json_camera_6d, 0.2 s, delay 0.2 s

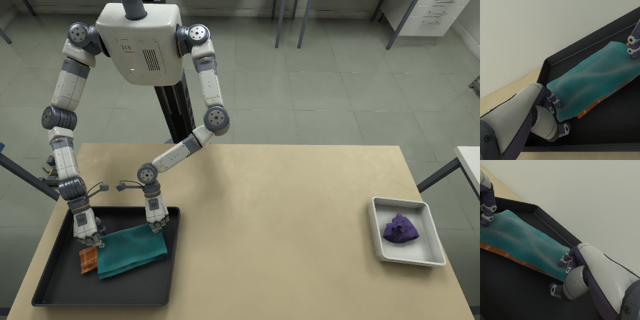R -524 303 936, 17 72 67, 30 61 -74, 24, tips 15 20 124, 15 74 125, 6 44 74, -10 40 66, -22 39 59. L -336 257 976, -8 67 74, -31 -72 62, 22, tips 15 -21 125, 15 -73 125, 7 -44 74, -10 -40 66, -22 -39 60. Base. Camera 992, 2 -54 -84
{"right": {"position": [-0.524, 0.303, 0.936], "rotation": [0.938, -0.328, 0.111, 0.299, 0.608, -0.736], "gripper": 0.024, "thumb": [0.015, 0.020, 0.124], "index": [0.015, 0.074, 0.125], "middle": [0.006, 0.044, 0.074], "ring": [-0.010, 0.040, 0.066], "little": [-0.022, 0.039, 0.059]}, "left": {"position": [-0.336, 0.257, 0.976], "rotation": [-0.947, 0.183, -0.263, -0.311, -0.720, 0.621], "gripper": 0.022, "thumb": [0.015, -0.021, 0.125], "index": [0.015, -0.073, 0.125], "middle": [0.007, -0.044, 0.074], "ring": [-0.010, -0.040, 0.066], "little": [-0.022, -0.039, 0.060]}, "base": [0.000, 0.000, 0.000]}

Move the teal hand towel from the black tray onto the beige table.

{"right": {"position": [-0.522, 0.306, 0.934], "rotation": [0.936, -0.330, 0.119, 0.295, 0.558, -0.775], "gripper": 0.017, "thumb": [0.015, 0.025, 0.124], "index": [0.015, 0.069, 0.125], "middle": [0.006, 0.043, 0.075], "ring": [-0.010, 0.040, 0.066], "little": [-0.021, 0.040, 0.059]}, "left": {"position": [-0.334, 0.261, 0.975], "rotation": [-0.949, 0.182, -0.258, -0.310, -0.693, 0.651], "gripper": 0.009, "thumb": [0.015, -0.032, 0.123], "index": [0.016, -0.062, 0.124], "middle": [0.006, -0.044, 0.073], "ring": [-0.010, -0.040, 0.064], "little": [-0.021, -0.039, 0.058]}, "base": [0.000, 0.000, 0.000]}
